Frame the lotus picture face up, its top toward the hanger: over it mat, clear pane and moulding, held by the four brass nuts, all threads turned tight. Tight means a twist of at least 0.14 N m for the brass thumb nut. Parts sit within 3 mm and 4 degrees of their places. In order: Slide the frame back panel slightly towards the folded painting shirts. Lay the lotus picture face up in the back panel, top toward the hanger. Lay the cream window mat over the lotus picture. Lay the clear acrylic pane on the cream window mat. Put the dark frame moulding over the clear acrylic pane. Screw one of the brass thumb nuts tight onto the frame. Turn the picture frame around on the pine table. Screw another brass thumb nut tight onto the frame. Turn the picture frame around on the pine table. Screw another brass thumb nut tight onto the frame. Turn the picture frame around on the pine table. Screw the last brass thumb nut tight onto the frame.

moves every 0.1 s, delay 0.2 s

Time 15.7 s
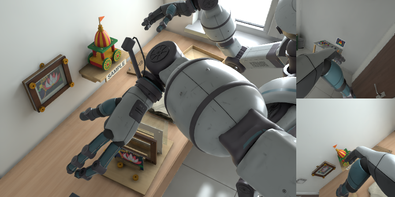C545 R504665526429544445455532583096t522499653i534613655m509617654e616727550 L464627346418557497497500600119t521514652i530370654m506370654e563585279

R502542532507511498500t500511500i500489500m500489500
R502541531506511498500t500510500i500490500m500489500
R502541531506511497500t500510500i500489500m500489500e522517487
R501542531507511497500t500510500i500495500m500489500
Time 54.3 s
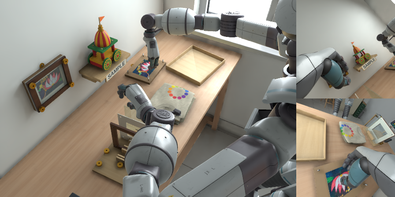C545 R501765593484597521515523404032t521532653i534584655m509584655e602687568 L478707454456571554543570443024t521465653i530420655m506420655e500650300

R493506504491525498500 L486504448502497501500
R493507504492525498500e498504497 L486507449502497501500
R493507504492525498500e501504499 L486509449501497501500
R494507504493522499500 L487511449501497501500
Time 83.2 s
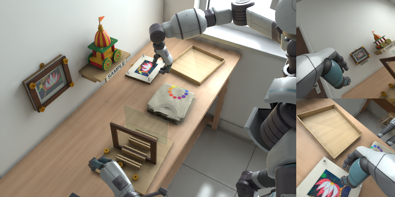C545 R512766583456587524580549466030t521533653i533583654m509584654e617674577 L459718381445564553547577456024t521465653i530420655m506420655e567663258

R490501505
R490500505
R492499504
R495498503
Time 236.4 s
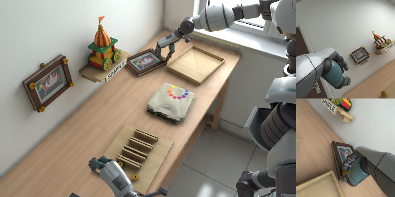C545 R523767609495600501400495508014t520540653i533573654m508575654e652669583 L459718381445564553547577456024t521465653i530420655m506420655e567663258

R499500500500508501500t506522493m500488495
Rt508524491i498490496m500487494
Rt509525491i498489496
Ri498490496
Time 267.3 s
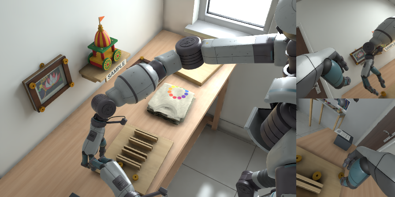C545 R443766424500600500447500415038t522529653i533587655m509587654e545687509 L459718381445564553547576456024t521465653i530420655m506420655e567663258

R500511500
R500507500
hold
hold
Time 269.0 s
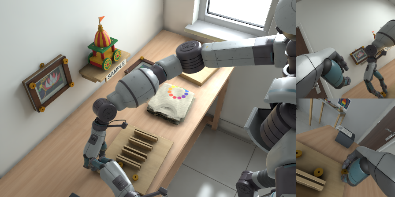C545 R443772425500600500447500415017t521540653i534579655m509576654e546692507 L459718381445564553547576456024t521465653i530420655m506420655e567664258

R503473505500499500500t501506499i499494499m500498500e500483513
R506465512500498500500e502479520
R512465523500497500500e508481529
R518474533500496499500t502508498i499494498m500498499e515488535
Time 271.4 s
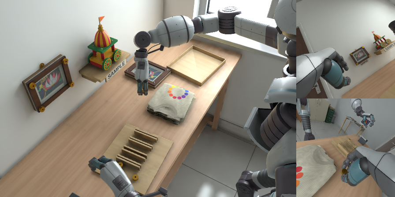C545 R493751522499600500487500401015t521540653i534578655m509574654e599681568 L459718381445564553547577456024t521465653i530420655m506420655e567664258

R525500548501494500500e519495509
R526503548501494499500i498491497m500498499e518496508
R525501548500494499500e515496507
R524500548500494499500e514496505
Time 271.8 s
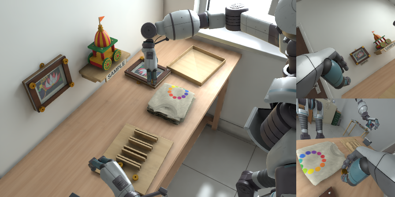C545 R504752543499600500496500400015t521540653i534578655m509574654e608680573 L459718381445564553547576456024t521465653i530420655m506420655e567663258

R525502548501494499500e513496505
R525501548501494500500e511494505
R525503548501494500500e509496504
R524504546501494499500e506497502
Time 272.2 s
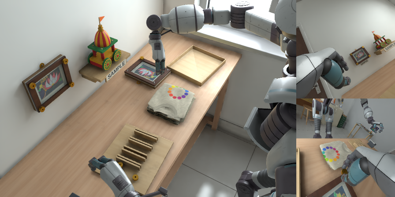C545 R515752563500600500505500400015t521540653i533578655m509574654e615678576 L459718381445564553547576456024t521465653i530420655m506420655e567664258

R521513539500495499500e501502500
R516519530500496499500
R509520518501497499500
R503517508
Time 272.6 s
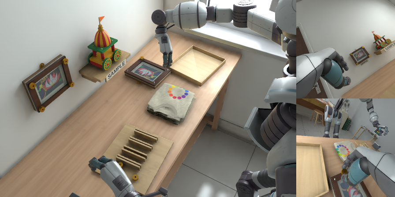C545 R524755581499600499513499401015t521540653i533578655m509574654e618677577 L459718381445564553547577456024t521465653i530420655m506420655e567664258

R500509502
R500503500t500507498i499493498m501500500
hold
hold
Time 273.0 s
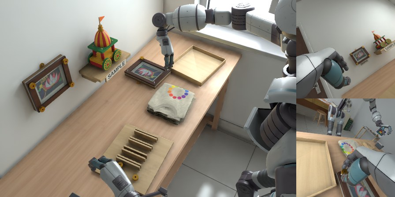C545 R526761585500600500515500401015t521540653i533578655m509575654e617680576 L459718381445564553547576456024t521465653i530420655m506420655e567664258

Rt501507498
hold
hold
R499503499
R498506498
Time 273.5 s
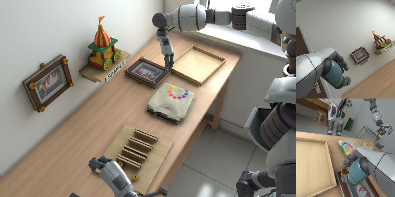C545 R526761585500600500515500401016t520540653i534578655m509576654e617680576 L459718381445564553547576456024t521465653i530420655m506420655e567664258

R499507498
R500505500
R500505501t502507498
R500504500
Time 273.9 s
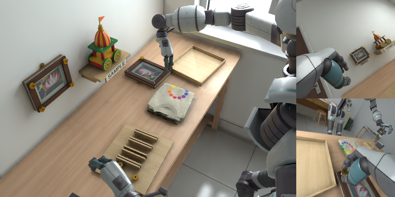C545 R525763584500600500515500401016t520540653i534578655m509576654e616681575 L459718381445564553547576456024t521465653i530420655m506420655e567664258

R500504500
R500503500
hold
R500502500
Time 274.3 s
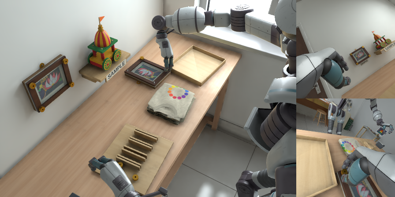C545 R525765584500600500515500401016t521540653i534578655m509575654e616682575 L459718381445564553547576456024t521465653i530420655m506420655e567664258

hold
hold
hold
R500501500500506500500t503509498i499493498m500498499
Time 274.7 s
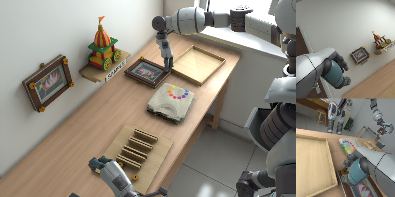C545 R525766584500600500515500401017t521540653i534577655m509575654e616682575 L459718381445564553547577456024t521465653i530420655m506420655e567664258

R500502499500514500500t503514497i498491497m499496498e515499504
R501502500500530501500t503515496i498490497m499495498
R501502499500545501500t503518495i498489496e551499511
R502502500500553501500t503519494i498488496m500495498
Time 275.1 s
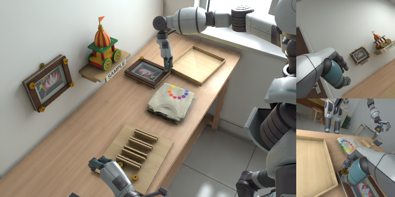C545 R525766584501600500505500400016t521540653i534577654m509575653e618682575 L459718381445564553547576456024t521465653i530420655m506420655e567664258

R502502500500553501500t504520494i498487496e560493509
R502501499500549501500e552486507
R501501499500546502500e539473508
R500502499500539502500e527466507
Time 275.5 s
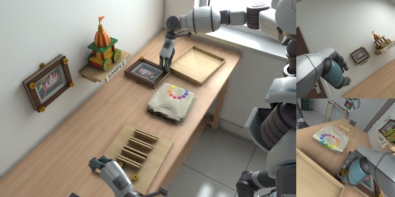C545 R526766584501600501440502420015t521540653i533577654m509574653e640681580 L459718381445564553547577456024t521465653i530420655m506420655e567664258

R501502499500531502500e516469505
R501502499500525501500e507471504
R501502500500523501500
R501502500500522501500
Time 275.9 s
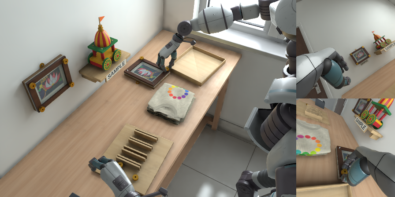C545 R526766584501600501406501465015t521540653i533577654m509574653e651668583 L459718381445564553547577456024t521465653i530420655m506420655e567664258

R500502500500521500500e501486501
R500502500500521500500
R500502499500521500500
R500502499501521500500e502502500
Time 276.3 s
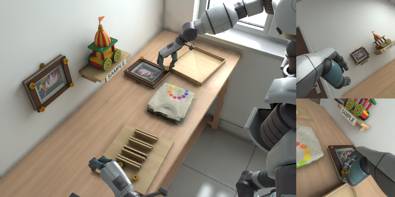C545 R526766584500600500400500497014t521541653i533577654m509574653e653661584 L459718381445564553547577456024t521465653i530420655m506420655e567664258

R500502500501520500500
R500502500501523500500
R500502500500530500500
R499502501501535500500
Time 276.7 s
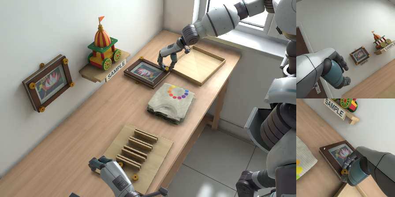C545 R526766584500600500404500527014t521541653i533577654m509574653e654660584 L459718381445564553547576456024t521465653i530420655m506420655e567664258

R499502501501540499500e481514499
R499502500501547499500
R498501500501552499500e459514497
R498501500501553499500t503519494m500496499
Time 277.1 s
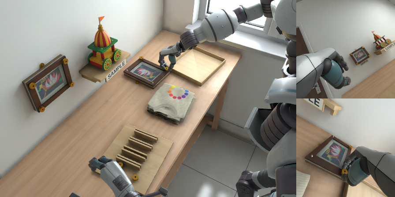C545 R526766584500600499428500569014t521541653i533577654m509574653e651667583 L459718381445564553547577456024t521465653i530420655m506420655e567664258

R498501501501553499500e449516492
R500501500501554498500
R500501500501554498500e449518487
R499501499500554498500t503518495m500497499
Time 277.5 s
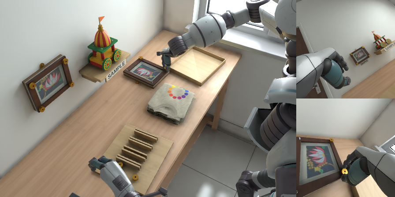C545 R525766584498600499495501600015t521541653i533577655m509574653e634673581 L459718381445564553547576456024t521465653i530420655m506420655e567664258

R499501500500554498500e456519484
R500501500500554498500t503517495i498487496
R500501500500548498500i498488496
R500501500499539498500t503516495m500498499e477511488
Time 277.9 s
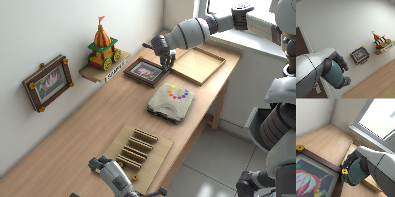C545 R525766584498600500567501574015t521540653i533577654m509574654e616681575 L459718381445564553547576456024t521465653i530420655m506420655e567664258

R500501500499526499500t503515495e484501494
R500501499499512499500t503515496i499489497
hold
Rt503517495i498488496m500497499
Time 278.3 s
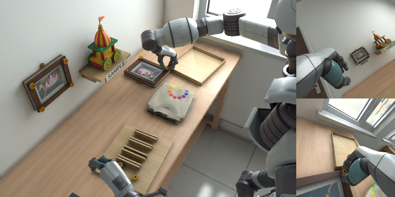C545 R525766584499600501597500526015t521541653i533577654m509574654e606685570 L459718381445564553547576456024t521465653i530420655m506420655e567664258

R500501500500500500500
hold
Rt503515495m500498499
Rt501508498i499494498m500499500
Rt501500500i501500500m500499500
R500500500t500499500i500501500m500501500
hold
R500500500500498500500t500499500i499501500m500502500
R500500500500496500500
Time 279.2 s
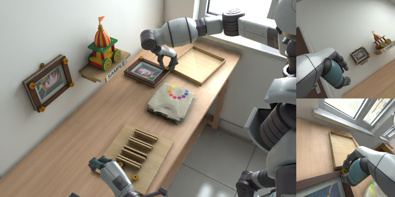C545 R525766584500600500597500523018t521539653i534579655m509575654e606685570 L459718381445564553547577456024t521465653i530420655m506420655e567664258

R500500500500492500500t500495500i500505500m500506500
R500500500500487500500t500491500i500509500m500510500
R500500500500475500500
R500500500500460500500t500495500i500503500e520483512
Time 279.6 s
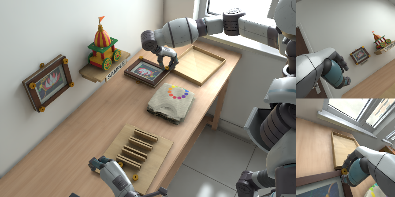C545 R525766584500600500594500534028t521534653i533584655m509581654e607684571 L459718381445564553547577456024t521465653i530420655m506420655e567664258

R501500499500450500500i500499500
R502499499500446500500e537479516
R502500499499445500500
R501500500499445501500e547480514
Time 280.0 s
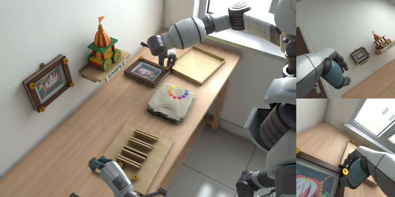C545 R525766584501600500561499579037t521530653i533587655m509586654e614679575 L459718381445564553547577456024t521465653i530420655m506420655e567664258

R501501500499445501500
R501499500499446501500e552482510
R501500499499446501500
R501499500499445502500e548485504
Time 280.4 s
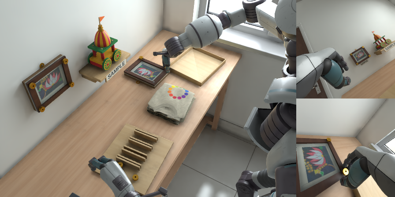C545 R525766584502600500485500599037t521529653i533586655m509586654e632671581 L459718381445564553547577456024t521465653i530420655m506420655e567664258

R502500500499449502500
R501499501499457502500e527484502
R500501501498463501500
R499499502498468501500
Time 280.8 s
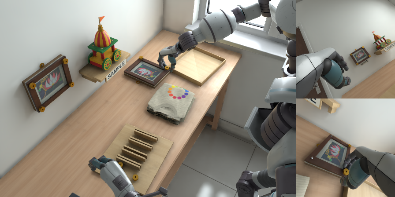C545 R526766584502600501421500561037t521529653i533586655m509586654e649665583 L459718381444564553547577456024t521465653i530420655m506420655e567663258

R499498501498474502500e501485501
R500500501499479501500
R500500502499481500500e492484501
R500500501499481500500
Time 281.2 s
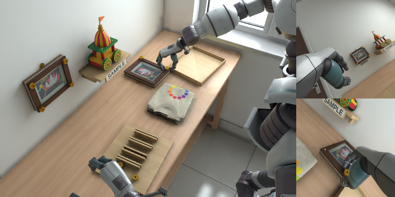C545 R526766584500600501402500522037t521529653i533586655m509586654e653659584 L459718381445564553547577456024t521465653i530420655m506420655e567664258

R499499502499481500500
R499500501499480500500e500512499
R499499501499480500500e505524498
R501500500499479500500e504527498
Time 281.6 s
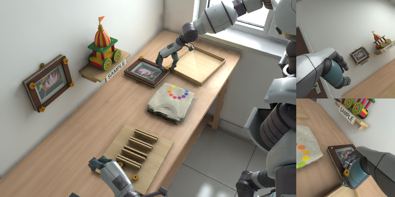C545 R526766584500600501400500494037t521529653i533586655m509586654e650655584 L459718381445564553547576456024t521465653i530420655m506420655e567664258

R500501500500478500500e499525498
R499500500500478500500e497526497
R498499500500472500500e491531495
R500501501500463500500e480536493
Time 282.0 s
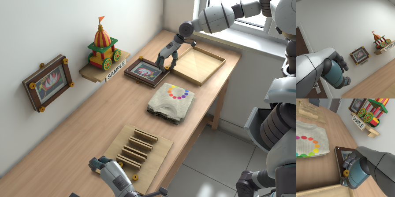C545 R526766584500600500407500464037t521529653i533586655m509586654e651665583 L459718381445564553547576456024t521465653i530420655m506420655e567664258

R500501501500457500500
R499501501500451500500
R498500501500450499500
R498500500500457498500
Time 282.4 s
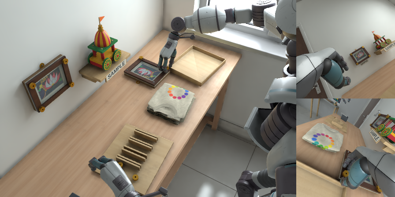C545 R526766584499600500439500421037t521529653i533586655m509586654e643678581 L459718381445564553547576456024t521465653i530420655m506420655e567664258

R499500500501469498500e459499494
R500500501501483498500
R500499501
hold
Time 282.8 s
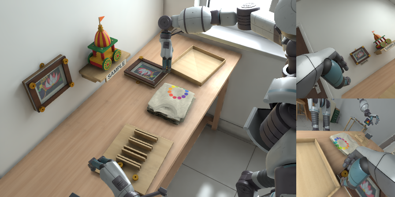C545 R525766584499600499490499400037t521529653i533586655m509586654e625681577 L459718381445565553547576456024t521465653i530420655m506420655e567664258

hold
R500500501t500503500i500497500m500498500
R500500503500501500500t500507500i500493500m500495501
R500500504t500510500i500490500m500492501
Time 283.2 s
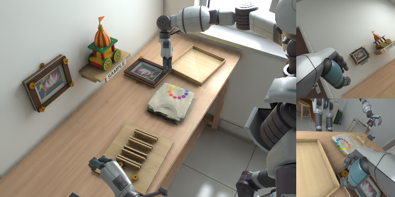C545 R526766584500600500492500400036t521529653i533586655m509586654e622681577 L459718381445564553547576456024t521465653i530420655m506420655e567664258

R501500503500501500500t500507500i500494500m500490500
R500500502500501500500i500494500m500494500
R500500501500503500500t500501499i500498499m500499499
R500500500500509500500t501507498i500496499m500498498
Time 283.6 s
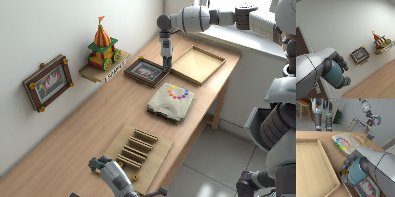C545 R526766586500600500491500400019t521538653i533577655m509578655e622681577 L459718381445564553547576456024t521465653i530420655m506420655e567664258

R500500500501518500500t501512496i499495498m499495497
R501500500501533500500t501511497e540496507
R501500499500546501500t501511497i499494498
R502500499500551501500t502512497i499493498m500495499e556490508
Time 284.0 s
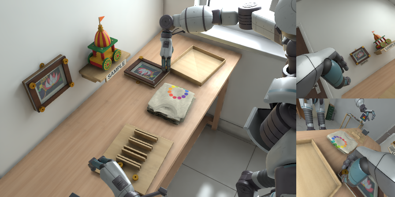C545 R525766586501600501472501404016t521540652i534576654m509576654e626681578 L459718381445564553547576456024t521465653i530420655m506420655e567664258

R501499498500550501500t502515496i499492498m500494498e548480507
R501499498500541502500t503517494i498491497m500493497e535472506
R500500498500531502500t503518494e520470505
R500500499500526501500t503519494i498489497m500491497e509470505
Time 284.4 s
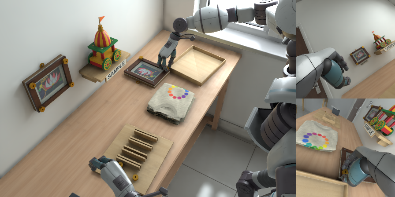C545 R526766586502600501416502446015t521541652i534575654m509576654e646676581 L459718381444564553547577456024t521465653i530420655m506420655e567664258

R500500500500524501500e505470504
R502500500500523501500
R501500500500522500500e502479501
R501501499500521500500e497481501
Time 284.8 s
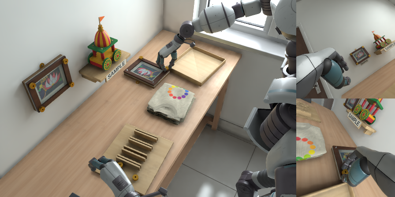C545 R526766585500600500402500481014t521541652i534575655m509576654e651663583 L459718381445564553547577456024t521465653i530420655m506420655e567664258

R500501499500520500500
R500501499500520500500t503518495i498490497m499493497
R500500499501520500500
R500500500501523499500t502517495i498491497m500493497
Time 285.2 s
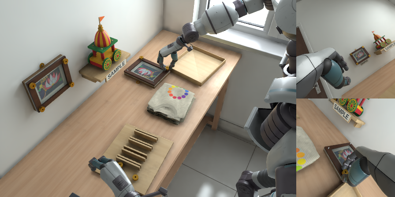C545 R526766585500600500401500511014t521541652i534574655m509575654e651656584 L459718381445564553547576456024t521465653i530420655m506420655e567663258

R499501500500528499500e499513499
R499501500500531500500t502514496i498491497m500494498
R499500500501535500500t502514496i498492497m500495498e489513499
R499500500501543500500t502513496
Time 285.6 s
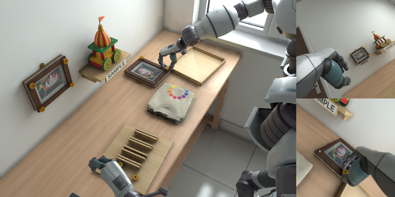C545 R526766585500600499411501545014t521541653i534575655m509575654e653660584 L459718381445564553547577456024t521465653i530420655m506420655e567663258

R499500499501549500500i499493497e466513498
R499500499501553499500
R499500499501555499500t502514496i499492497e449514494
R499500499500556498500t503516495i498491497m500494497
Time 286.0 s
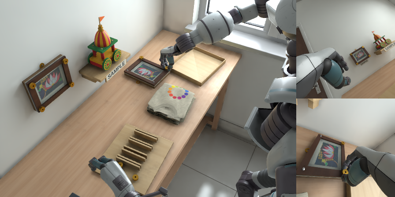C545 R526766585499600499455500589015t521540653i534575654m509576654e645666583 L459718381445564553547576456024t521465653i530420655m506420655e567663258

R499500499500555498500t503517495m499493497e447516489
R499500499500555498500i498490497
R499499499500555498500t503518494e454519485
R500499499500555498500t503518494m500492497
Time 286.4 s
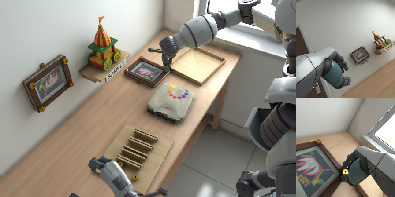C545 R525766585498600500533501594014t521541653i534575654m509576654e626672580 L459718381445565553547576456024t521465653i530420655m506420655e567664258

R500499498500553498500e465518484
R500500498499545498500
R500499498499533499500
R501499498499518499500t502517495m500493497
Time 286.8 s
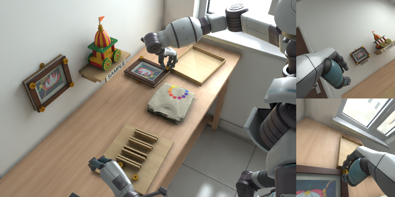C545 R525766585499600501590501545014t521541652i534575655m509576654e610680573 L459718381445564553547576456024t521465653i530420655m506420655e567664258

hold
Rt502513496i498491497m500494498
Rt502510497i498493498m500496499
hold
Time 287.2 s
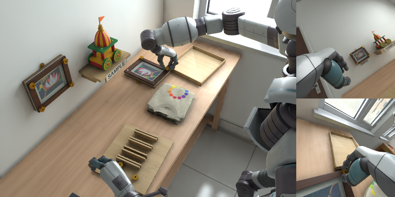C545 R525766584500600500597500523014t521541653i534575654m509576654e606684571 L459718381445564553547576456024t521465653i530420655m506420655e567664258

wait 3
Rt501507498i499495498m500497499
Rt500502500i500499500m500499500
Rt500499500i500501500m500501500
hold
R500499500500498500500t500499500i500501500m500501500
R500499500500495500500i500501500m500501500
R500500500500489500500t500497500i500503500m500504500
R500500500500482500500t500493500i500508500m500508500e507492505
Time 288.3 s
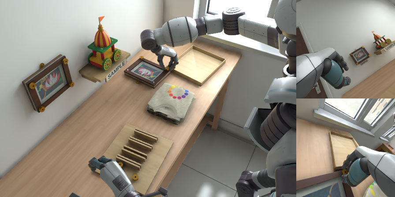C545 R525766584500600500597500524019t521538653i534577655m509577655e606684571 L459718381445564553547576456024t521465653i530420655m506420655e567664258

R501500500500468500500t500492500i500508500m500511499
R500500499500454500500m500506500e524482513
R501500499500447500500m500502500
R501499499500445500500m500499500e538480515
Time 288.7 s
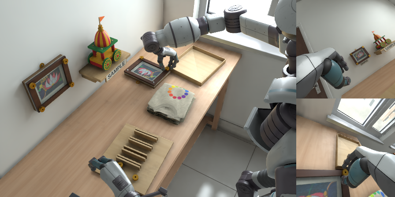C545 R525766584500600500586500551031t521533653i534584655m509585655e609681573 L459718381445564553547577456024t521465653i530420655m506420655e567664258

R502500499500445500500
R501500500499445501500m500499500e549481513
R502501500499445501500
R501499500499445502500e552483509
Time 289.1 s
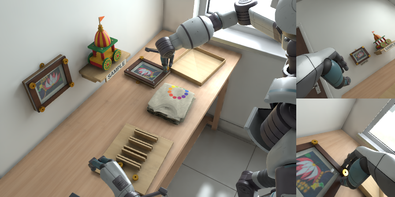C545 R525766584501600501525499597036t521530653i534586655m509587654e624673579 L459718381445564553547577456024t521465653i530420655m506420655e567664258

R502500499499446501500
R501499500499447501500e543486503
R501499500499453502500
R500500501498460502500e522486501
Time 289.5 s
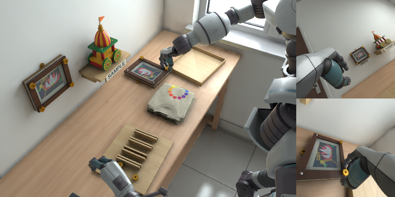C545 R526766584502600501448500585036t521530653i534586655m509586655e643666583 L459718381445564553547576456024t521465653i530420655m506420655e567664258

R501501501498465501500
R499499502499471501500
R499499501499477501500e498486501
R500500500498481501500e492482501
